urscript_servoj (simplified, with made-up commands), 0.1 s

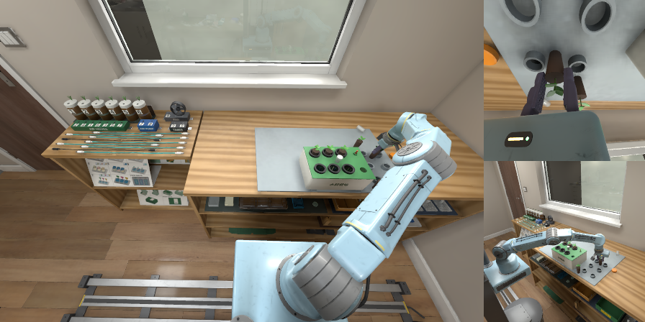R joints 51 71 28 43 -43 78 -77, 610 -462 66, 13 6 -99, -36 93 1, 28. Torso joints 496. Base. Camera 16 187 698, 63 2 -78, 3 -100 0
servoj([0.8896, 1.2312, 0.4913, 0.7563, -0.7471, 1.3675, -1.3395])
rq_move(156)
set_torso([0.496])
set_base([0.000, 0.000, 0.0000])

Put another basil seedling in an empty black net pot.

servoj([0.8874, 1.2135, 0.4881, 0.7493, -0.7475, 1.3953, -1.3519])
rq_move(170)
